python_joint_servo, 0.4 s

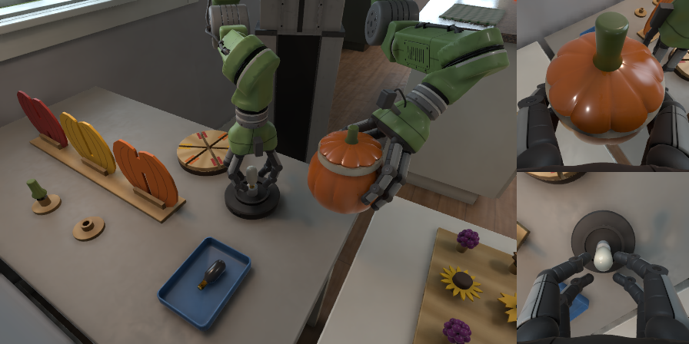R joints -16 -8 29 81 135 126 42, 442 -93 82, 0 0 -100, -34 94 0, 31, tips 18 -23 147, 18 24 146, -18 23 147, -18 -23 146. L joints 8 -17 41 79 75 -106 55, 510 90 172, 29 -63 -72, -90 -43 0, 122, tips 19 70 147, 18 -68 147, -18 -67 147, -18 68 147. Torso joints 797. Base. Camera 923 -36 528, -75 -7 -66, -9 100 0
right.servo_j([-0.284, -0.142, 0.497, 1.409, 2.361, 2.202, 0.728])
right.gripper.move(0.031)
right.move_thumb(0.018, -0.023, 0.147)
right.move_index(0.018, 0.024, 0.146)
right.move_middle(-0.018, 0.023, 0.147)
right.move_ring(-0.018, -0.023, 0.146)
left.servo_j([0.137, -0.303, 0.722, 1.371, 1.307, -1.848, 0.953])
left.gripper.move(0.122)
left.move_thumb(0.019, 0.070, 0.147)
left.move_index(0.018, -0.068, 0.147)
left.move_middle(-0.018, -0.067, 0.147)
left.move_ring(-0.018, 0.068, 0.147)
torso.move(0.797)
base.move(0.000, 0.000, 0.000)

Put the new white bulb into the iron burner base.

right.servo_j([-0.323, -0.224, 0.616, 1.345, 2.387, 2.158, -0.110])
right.move_index(0.018, 0.023, 0.147)
right.move_ring(-0.018, -0.022, 0.146)
left.servo_j([0.139, -0.277, 0.665, 1.410, 1.313, -1.855, 0.960])
left.gripper.move(0.107)
left.move_thumb(0.016, 0.051, 0.151)
left.move_index(0.022, -0.020, 0.149)
left.move_middle(-0.014, -0.031, 0.150)
left.move_ring(-0.015, 0.017, 0.148)
torso.move(0.800)
